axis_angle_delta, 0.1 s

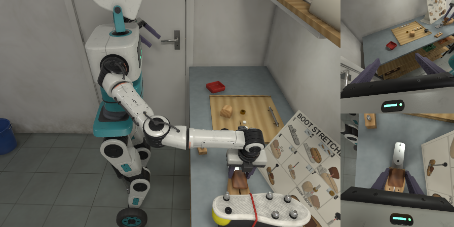R 522 -479 73, 3 25 -97, 99 -13 0, 57. L 204 377 321, 74 -32 -59, -40 -91 -2, 128. Base. Camera 248 -1067 843, 2 80 -60, 100 -5 -4

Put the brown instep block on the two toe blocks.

right position: 0.0 0.0 0.0; rotation: 0.92 -0.38 -0.10 0.2; gripper: 4.7
base: 0.0 0.0 0.0
